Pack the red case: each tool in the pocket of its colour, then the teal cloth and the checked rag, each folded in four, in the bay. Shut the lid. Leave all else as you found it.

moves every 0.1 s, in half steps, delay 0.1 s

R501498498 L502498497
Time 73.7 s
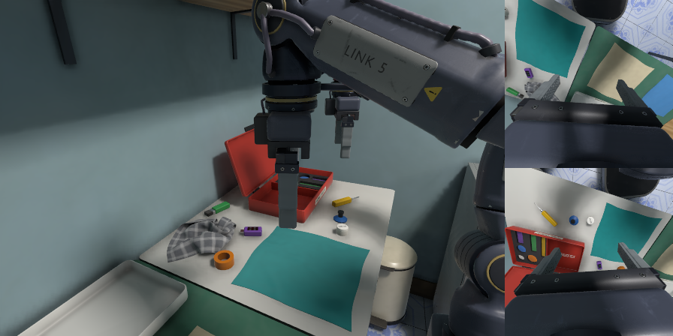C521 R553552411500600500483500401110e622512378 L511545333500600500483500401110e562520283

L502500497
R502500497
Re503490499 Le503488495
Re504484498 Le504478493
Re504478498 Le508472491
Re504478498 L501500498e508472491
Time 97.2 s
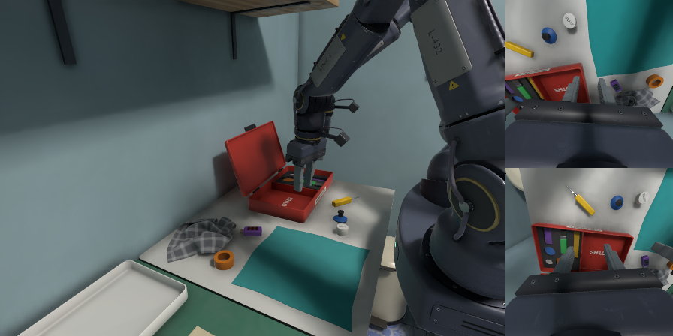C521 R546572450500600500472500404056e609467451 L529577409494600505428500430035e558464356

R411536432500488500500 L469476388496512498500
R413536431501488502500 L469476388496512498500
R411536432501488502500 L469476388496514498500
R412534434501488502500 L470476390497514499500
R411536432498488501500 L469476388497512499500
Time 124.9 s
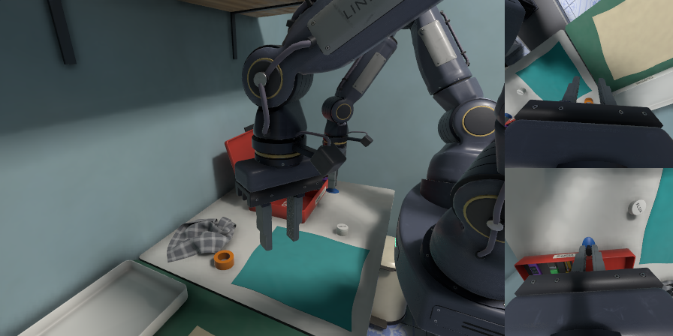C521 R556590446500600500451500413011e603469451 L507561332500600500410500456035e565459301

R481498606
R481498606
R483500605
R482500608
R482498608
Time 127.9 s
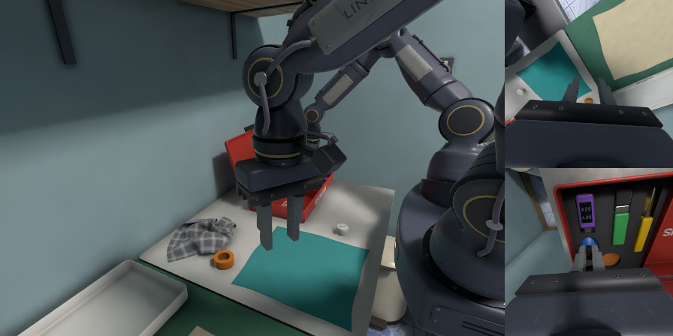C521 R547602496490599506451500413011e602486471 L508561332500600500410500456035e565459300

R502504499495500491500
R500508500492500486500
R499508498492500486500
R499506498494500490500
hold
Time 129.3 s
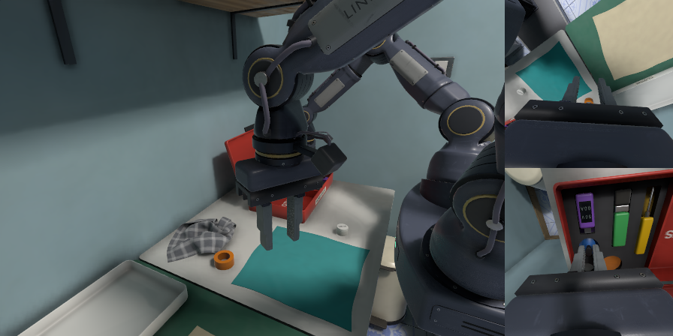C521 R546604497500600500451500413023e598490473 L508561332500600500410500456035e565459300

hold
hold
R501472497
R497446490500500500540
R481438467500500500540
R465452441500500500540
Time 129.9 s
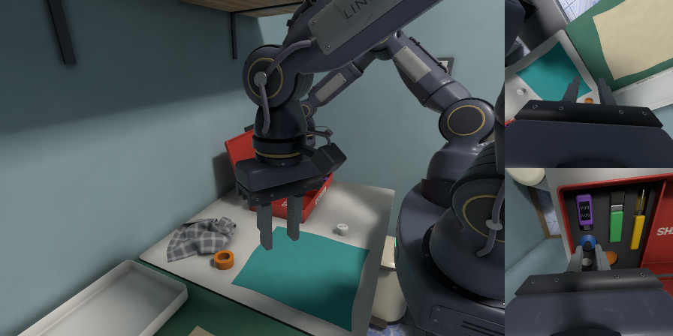C521 R545596494500600500451500413027e599486470 L508561332500600500410500456035e565459300

R451470417500500500540
R445488407500500500537
R442498397
R440500398
R439500397
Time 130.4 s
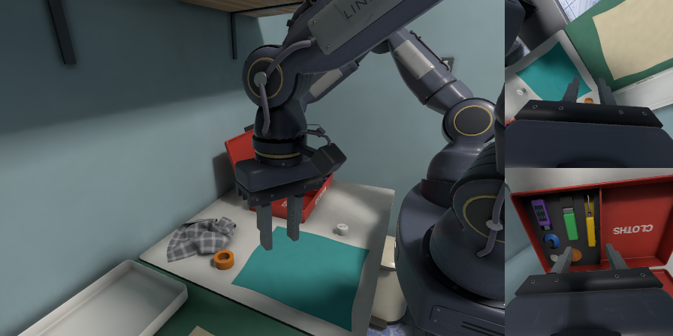C521 R531592471500600500451500413067e590483460 L508561332500600500410500456035e565459300

R440498398
R440498398
R441498400e451514460
R441500400e451516460
R440500398
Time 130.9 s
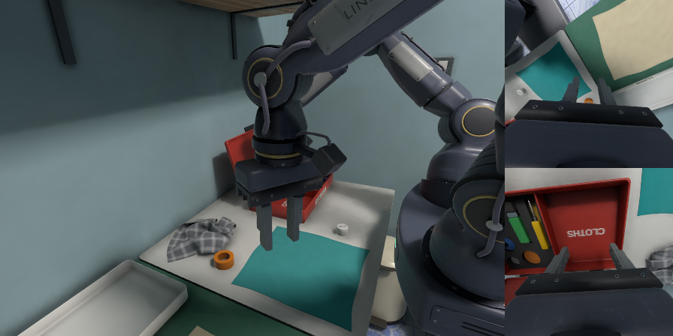C521 R516592445500600500451500413078e577485449 L508561332500600500410500456035e565460300

R441498400
R443498399
R442498397
R441500400
R439500401
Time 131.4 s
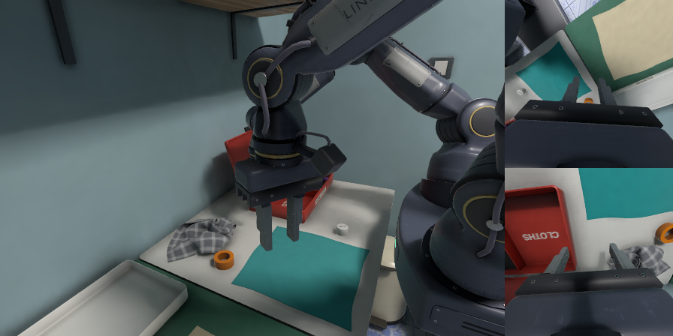C521 R501592419500600500451500413078e564491434 L508561332500600500410500456035e565459300

R441500400
R441498400
R441500400
R441504400
R445512407
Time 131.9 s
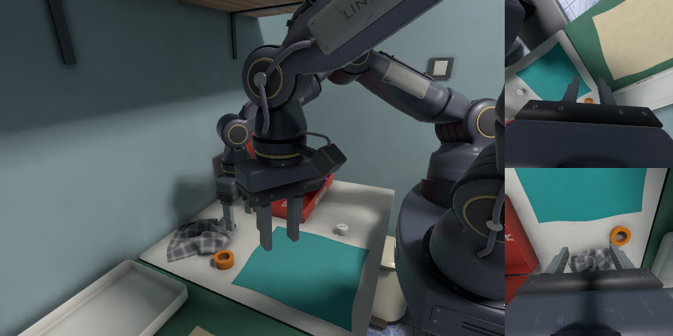C521 R485593393500600500451501413078e554503415 L507561332500600500410500456035e565459300

R457520423
R470526446
R486518473
R495506491
hold
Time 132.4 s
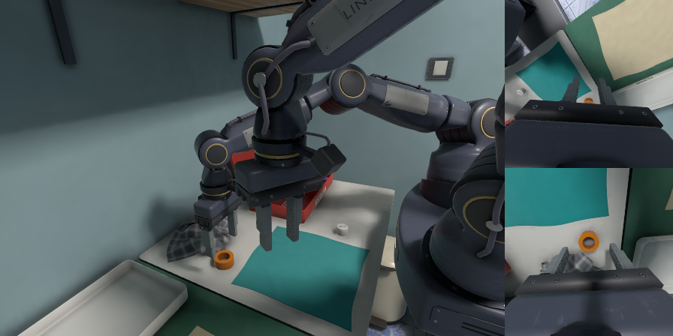C521 R478597381500600500451500413078e549515405 L507561332500600500410500456035e565459300

R503498501
hold
hold
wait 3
R501516502
R502532503
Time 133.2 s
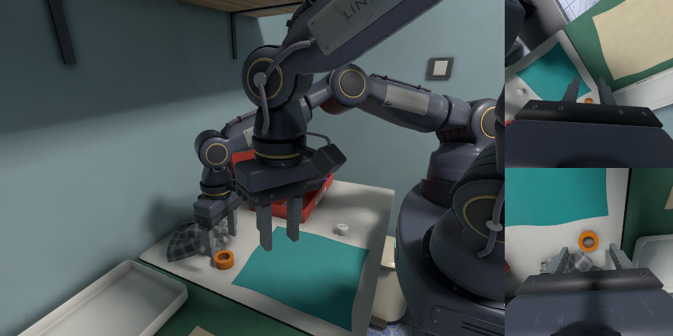C521 R478598381500600500451500413078e549516405 L507561332500600500410500456035e565459300

R505540504
R504534502
R503532501
R503526501
R503514501
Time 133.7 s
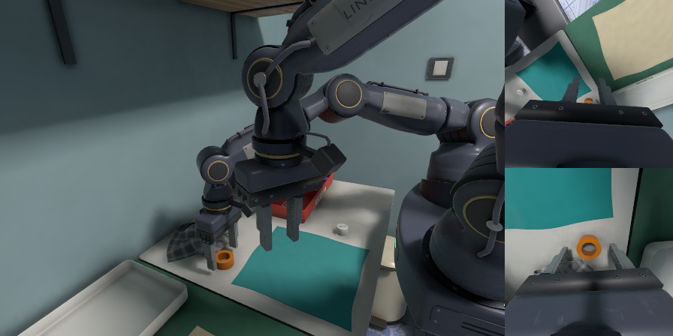C521 R478607381500600500451500413078e548521405 L507561332500600500410500456035e565459300

R503506501
hold
R503498501500500500460
R503498501500500500460
R503498501500500500460
hold
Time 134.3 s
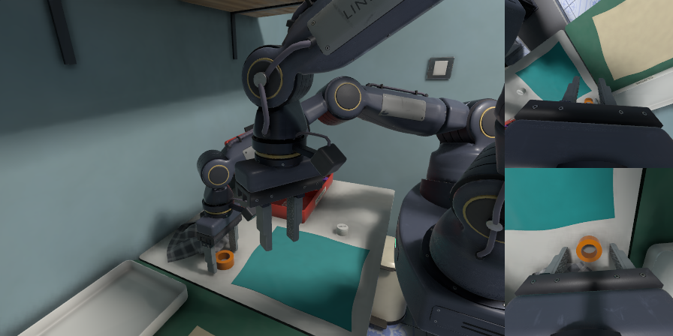C521 R478609381500600500451500413077e548521405 L507561332500600500410500456035e565459300

R503498501500500500460
R503498501500500500460
R503498501500500500490
R503498501500500500490
R503498501501500502490
hold
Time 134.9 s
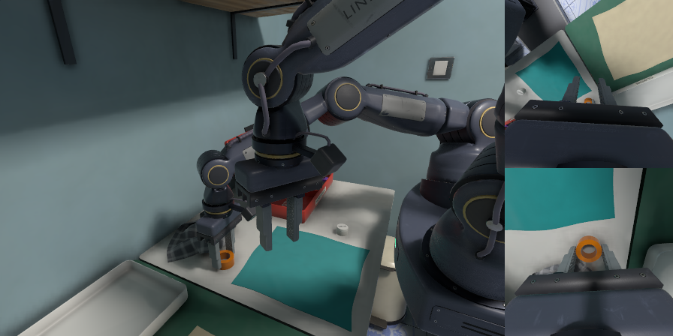C521 R478609381500600500451501413047e548521404 L507561332500600500410500456035e565459300

hold
R503498501
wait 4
R504496502
hold
hold
hold
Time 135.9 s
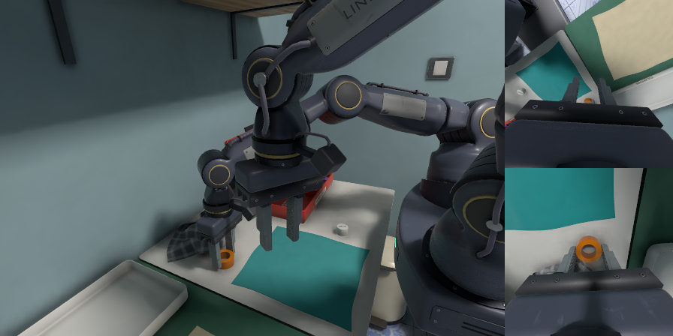C521 R478608382500600501451501413047e548521405 L507561332500600500410500456035e565459300

R503472501
R503444501
R507418508
R515420521e515448529
R526438552e521440551
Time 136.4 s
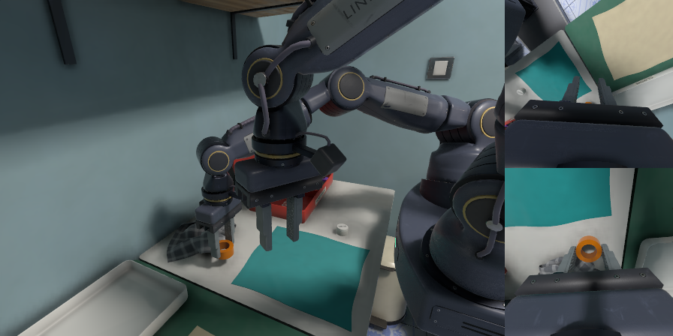C521 R479597382499600501451500413047e550511407 L507561332500600500410500456035e565459300

R541464581
R551484598
R554492603
R552498604499500498500
R552498604
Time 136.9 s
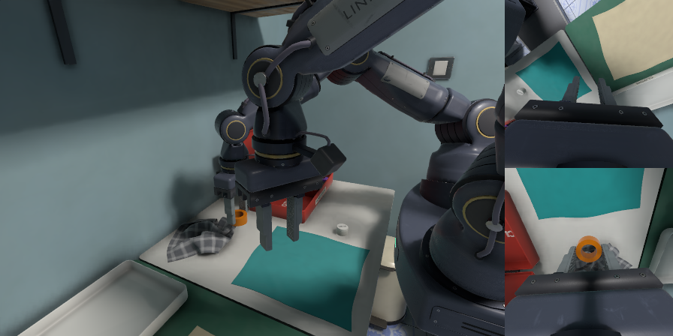C521 R489590404499600501451500413047e558496425 L507561332500600500410500456035e565460300

R552498604
R554498607
R554498607
R552498604
R552498604
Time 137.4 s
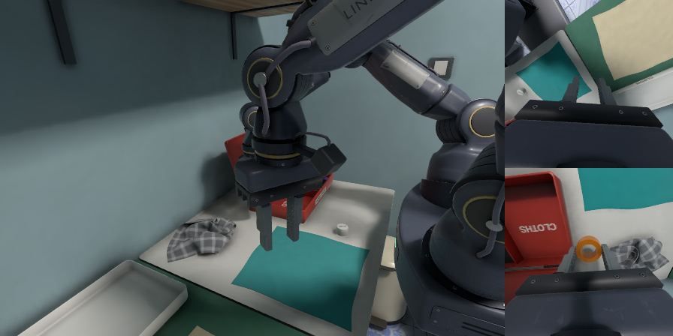C521 R502590431500600500451500413047e569489442 L507561332500600500410500456035e565460300

R552498604
R553498606
R552498604e544496555
R552498604e544500555
R553498606
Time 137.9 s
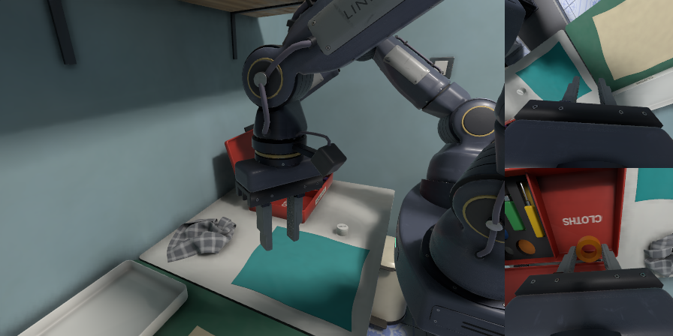C521 R514590458500600500451500413047e580487456 L507561332500600500410500456035e565459300

R551498602
R552498604
R549500599
R546502589
R535514567
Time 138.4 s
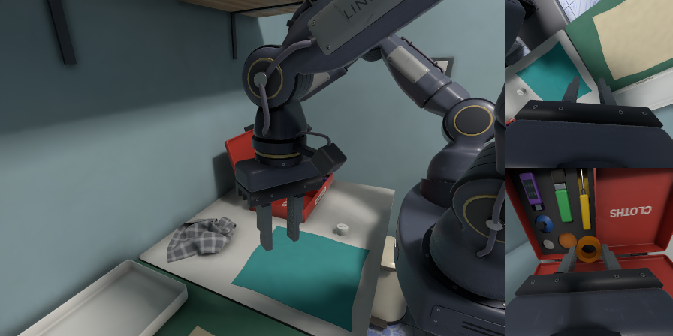C521 R526590484500600500451500413047e589488466 L508561332500600500410500456035e565459300

R526526548
R513538522
R506540510
R503526501
R502510499
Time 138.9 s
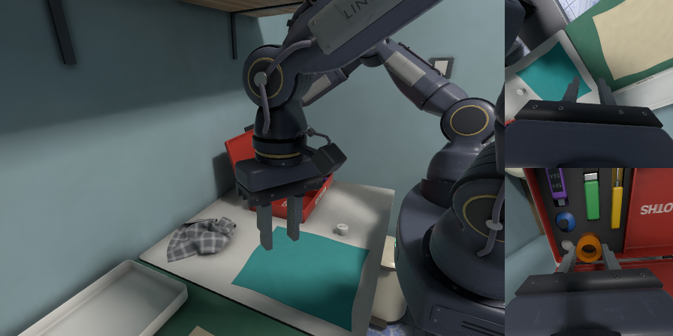C521 R530598493500600500451500413047e589493470 L508561332500600500410500456035e565459300

hold
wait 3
R501498497
hold
R501498497
hold
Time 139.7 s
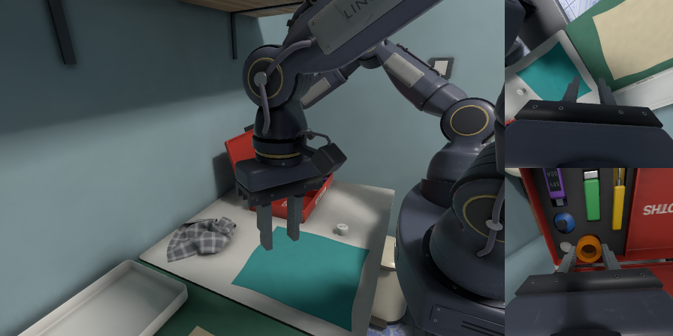C521 R530599493500600500451500413047e589493470 L508561332500600500410500456035e565459300

hold
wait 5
R500504500504500507500
R500512500507500512500
R500516500508500514500
R500514500508500514500
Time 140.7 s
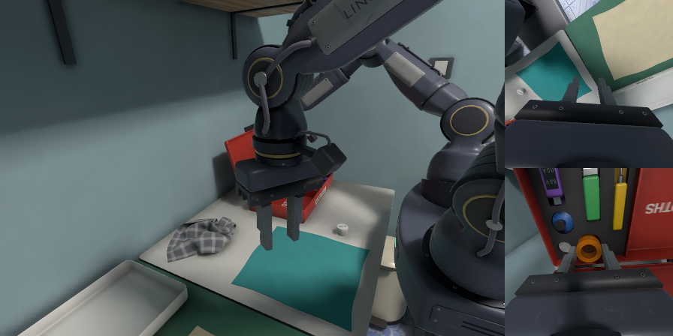C521 R530601493494600504451500413047e590492469 L508561332500600500410500456035e565459300

R502512499
R503508498
R503504498
R503500498
R505500497
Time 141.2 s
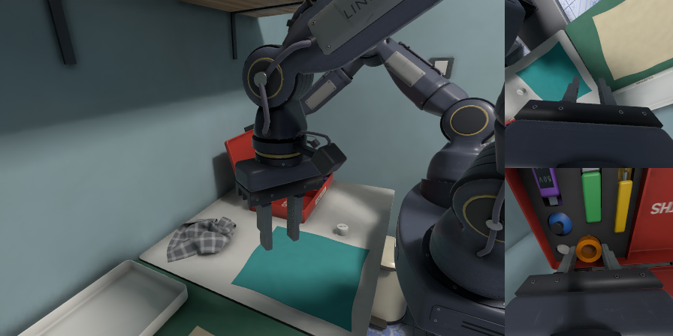C521 R530603493490599506451500413047e590492469 L508561332500600500410500456035e565459300

R503500498499500498500
R502504499496500493500
R502508499492500486500
R500508500492500486500
R500506500494500490500
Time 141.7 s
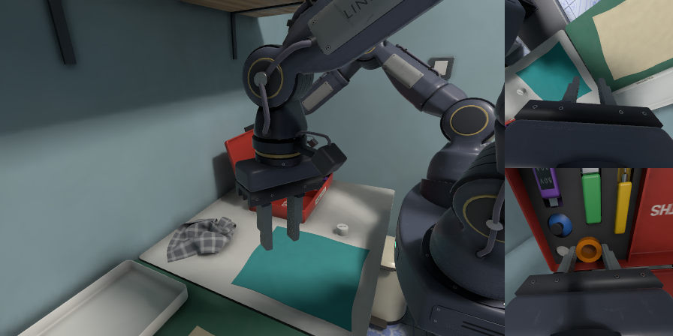C521 R530605492498600502451500413047e588495470 L508561332500600500410500456035e565459300

R500502500497500495500
hold
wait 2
R502498499500500500512
hold
hold
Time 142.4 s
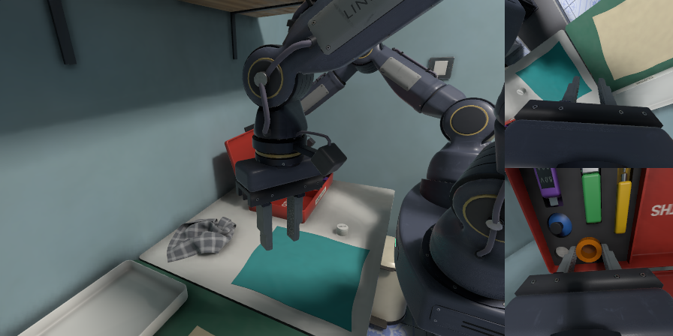C521 R530605493500600500451500413047e587497471 L508561332500600500410500456035e565459300

hold
hold
hold
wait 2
R501474497
R501448495
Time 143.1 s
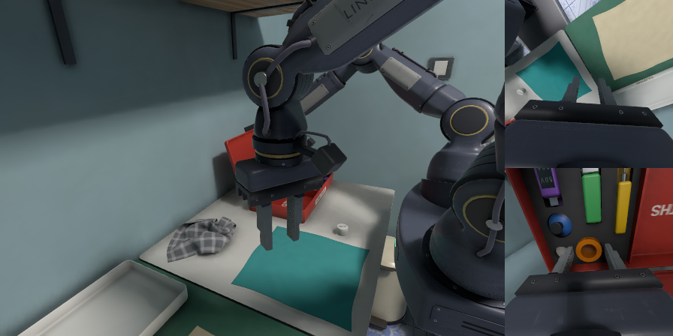C521 R530604493500600500451500413059e587496470 L508561332500600500410500456035e565459300

R505434481501498502500
R513440467500494500500
R513460462499482498500
R513480462501470497500
R516496453500464496500
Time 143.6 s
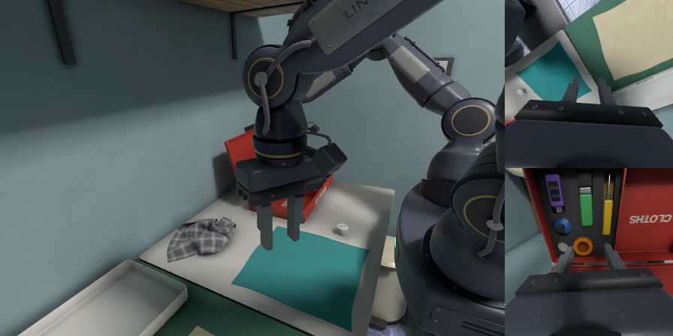C521 R532592486501600501461501408059e592487466 L508561332500600500410500456035e565459300

R520498439500462496500
R521498434502462496500
R522498431502462496500e508482486
R522498431501464497500
R520500432500464496500
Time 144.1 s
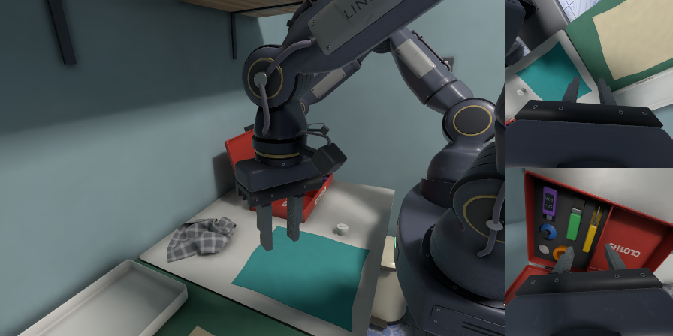C521 R538592469504600503493503400059e594482462 L508561332500600500410500456035e565459300

R521498429500462496500
R521498429500460496500
R523498433501462497500
R524500430501462497500
R522500431501462497500
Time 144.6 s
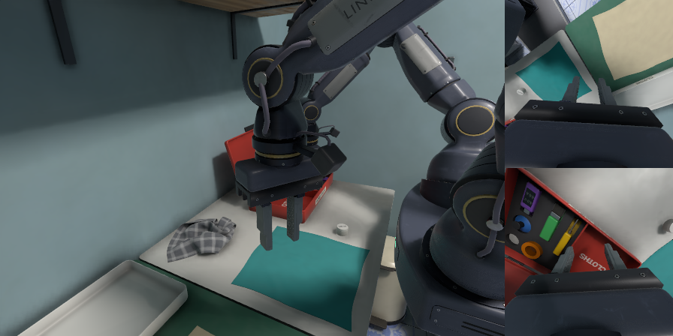C521 R543592452505600505527503404059e594478458 L508561332500600500410500456035e565459300

R522500431501462495500
R521498434501462495500
R522498431500462496500
R520498432501464497500
R522500431501462497500
